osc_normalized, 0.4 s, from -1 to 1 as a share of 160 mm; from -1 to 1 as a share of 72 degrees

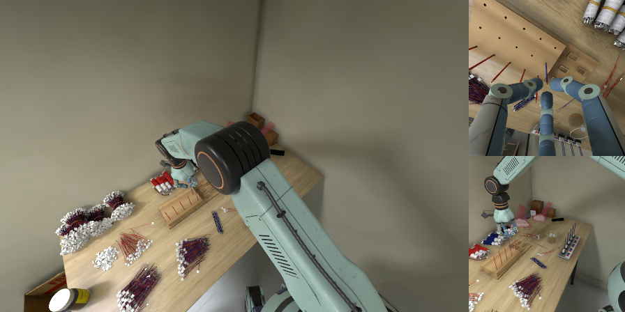R 463 392 139, 1 -4 -100, 62 -78 4, 12, tips 0 -15 146, 12 7 146, -12 7 147. Base. Camera 49 207 796, 65 -3 -76, -5 -100 0

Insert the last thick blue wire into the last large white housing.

[0.005, -0.003, -0.130, 0.000, 0.000, 0.000, 0.82, 0.000, 0.000, 0.000, 0.000, 0.000, 0.000, 0.000, 0.000, 0.000, 0.000, 0.000, 0.000]
